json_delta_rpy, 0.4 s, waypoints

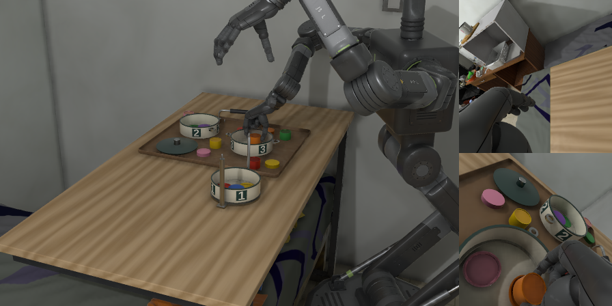R 412 -308 38, 1 0 -100, 88 -47 1, 23, tips 15 20 124, 15 71 125, 7 45 63, -10 42 56, -22 42 51. L 525 318 493, 0 0 -100, -100 0 0, 96, tips 15 12 123, 21 -106 124, 4 -106 125, -13 -107 122, -28 -104 102. Base. Camera 672 1602 832, -8 -91 -41, -100 9 1

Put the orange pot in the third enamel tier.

{"right": {"position": {"x": 0.1, "y": -1.1, "z": -3.9}, "rotation": {"roll": 0.0, "pitch": -0.1, "yaw": 0.0}, "grip": 0.26, "thumb": {"thumb_x": 0.0, "thumb_y": -1.0, "thumb_z": 0.0}, "index": {"index_x": -0.1, "index_y": 1.5, "index_z": 0.2}, "middle": {"middle_x": 0.0, "middle_y": 0.0, "middle_z": -0.1}, "ring": {"ring_x": -0.5, "ring_y": -0.5, "ring_z": 0.7}, "little": {"little_x": 0.4, "little_y": 0.0, "little_z": -0.1}}, "left": {"position": {"x": -0.2, "y": 0.1, "z": 0.0}, "rotation": {"roll": 0.0, "pitch": 0.1, "yaw": 0.0}}}
